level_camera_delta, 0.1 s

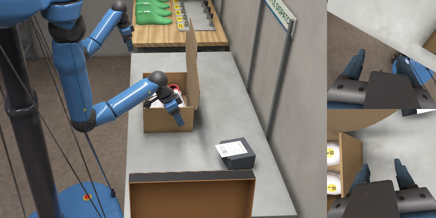R 70 984 1293, 39 91 11, 25 1 -97, 57. L -180 913 1847, 15 97 19, 35 13 -93, 72. Base. Camera 1137, 0 59 81, 100 -1 0

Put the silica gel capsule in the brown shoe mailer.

R499499503500500500500 L499502503500500500500 B503479528
